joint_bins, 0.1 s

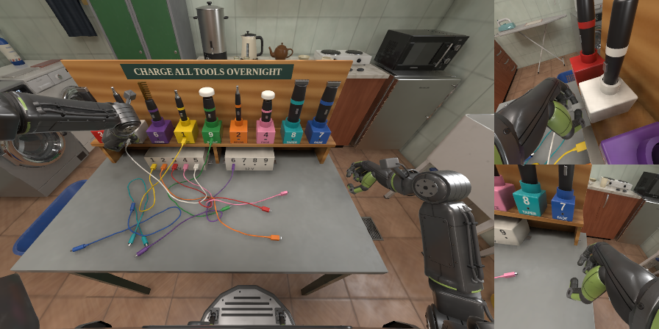R joints 4 36 20 121 50 -84 32, 448 -338 114, 17 42 -89, 96 -28 5, 17, tips 17 25 107, 17 69 107, 6 44 74, -10 40 66, -21 39 60. L joints -59 141 30 81 72 -64 146, 610 458 151, 44 5 -90, 4 -100 -3, 4, tips 19 -33 107, 18 -58 108, 6 -46 61, -10 -44 55, -23 -43 49. Torso joints 387. Base. Head 0 46. Camera 102 0 557, 69 0 -72, 0 -100 0

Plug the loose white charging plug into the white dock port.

128 128 128 128 128 128 128 46 128 128 128 128 128 128 128 128 128 128 128 128 128 128 128 128 128 128 128 128 128 128 13 128 132 129 128 124 130 128 128 128 128 128 128 128 128 128 128 128 128 128 128 128
